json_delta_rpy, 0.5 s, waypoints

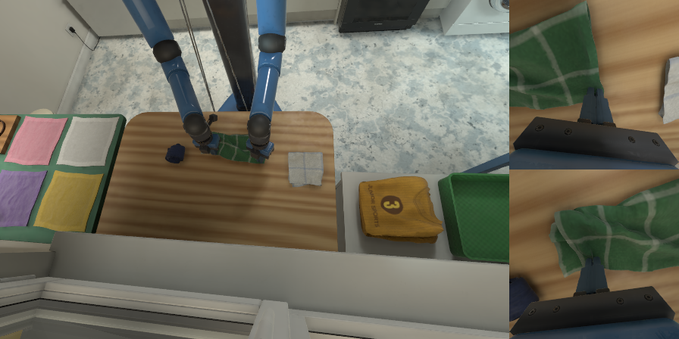R 449 -32 152, 0 0 -100, 10 99 0, 2. L 478 170 153, 12 -6 -99, 42 91 0, 4. Base. Camera 812 276 1028, -31 -14 -94, -8 99 -12

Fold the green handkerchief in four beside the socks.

{"right": {"position": {"x": -1.3, "y": -11.7, "z": -1.7}, "rotation": {"roll": -0.3, "pitch": 0.1, "yaw": 0.0}, "grip": 0.32}, "left": {"position": {"x": -0.2, "y": 0.3, "z": -1.4}, "rotation": {"roll": 0.1, "pitch": -0.1, "yaw": 0.0}, "grip": 0.08}, "base": {"forward": 0.1, "left": 0.2, "turn_left": 0.0}}
